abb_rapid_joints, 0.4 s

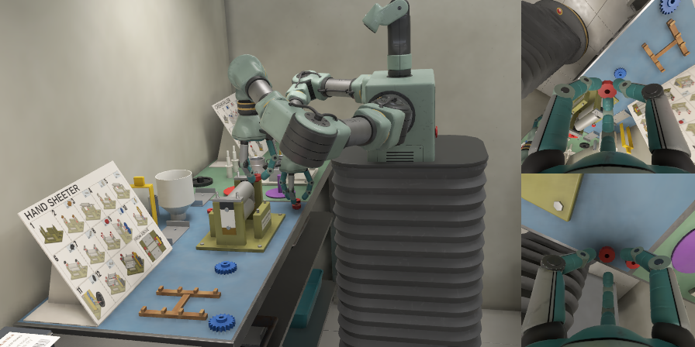R joints 93 35 -111 129 -127 87 -20, 363 -139 42, 0 0 -100, -1 -100 0, 42, tips 0 -29 147, 25 14 147, -25 14 146. L joints 104 73 -76 124 -125 141 76, 345 360 269, 0 0 -100, 25 97 0, 21, tips 0 17 146, 16 -10 146, -18 -10 146. Torso joints 388. Base. Camera -42 1666 669, 26 -92 -28, -96 -26 -7
T_ROB_R: MoveAbsJ [92.5,35.5,-111.5,129.3,-126.8,87.1,-19.7], vmax, fine, tool0;
T_ROB_R: g_MoveTo 41.6;
T_ROB_R: Set_thumb [0.0,-29.1,146.6];
T_ROB_R: Set_index [24.8,14.5,146.8];
T_ROB_R: Set_middle [-24.8,14.3,146.5];
T_ROB_L: MoveAbsJ [104.5,72.6,-76.3,124.2,-125.0,141.2,76.1], vmax, fine, tool0;
T_ROB_L: g_MoveTo 21.4;
T_ROB_L: Set_thumb [0.0,16.8,146.0];
T_ROB_L: Set_index [16.2,-9.7,146.1];
T_ROB_L: Set_middle [-17.7,-10.3,146.0];
Set_torso [387.9];
Set_base [0.0,0.0,0.0];

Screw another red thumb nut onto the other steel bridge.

T_ROB_R: MoveAbsJ [89.6,34.9,-113.2,128.6,-130.9,85.9,-17.9], vmax, fine, tool0;
T_ROB_R: g_MoveTo 41.5;
T_ROB_R: Set_index [24.7,14.1,146.9];
T_ROB_R: Set_middle [-24.8,14.3,146.7];
T_ROB_L: g_MoveTo 6.7;
T_ROB_L: Set_thumb [0.0,5.2,140.3];
T_ROB_L: Set_index [0.7,-0.5,137.3];
T_ROB_L: Set_middle [-2.5,-1.8,137.9];
Set_base [-0.1,-0.2,0.0];
